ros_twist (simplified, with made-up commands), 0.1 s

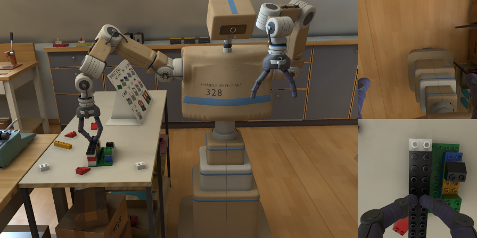R 311 -579 93, 0 0 -100, -12 99 0, 1, tips 0 -8 146, 0 10 147. L 388 128 293, 0 0 -100, 0 -100 0, 126, tips 0 75 146, 0 -74 147. Base. Camera 1529 -171 666, -93 -4 -38, -3 100 -3

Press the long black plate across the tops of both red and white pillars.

right_twist: {linear: {x: 0.000, y: 0.002, z: -0.004}, angular: {x: 0.00, y: 0.00, z: 0.00}}
right_gripper: {position: 0.000}
right_thumb: {thumb_x: 0.000, thumb_y: 0.000, thumb_z: 0.000}
right_index: {index_x: 0.000, index_y: -0.014, index_z: 0.000}
left_twist: {linear: {x: 0.000, y: 0.000, z: 0.000}, angular: {x: 0.00, y: 0.00, z: 0.00}}
left_gripper: {position: 0.126}
left_thumb: {thumb_x: 0.000, thumb_y: 0.000, thumb_z: 0.000}
left_index: {index_x: 0.000, index_y: 0.000, index_z: 0.000}
cmd_vel: {linear: {x: 0.000, y: 0.000}, angular: {z: 0.00}}
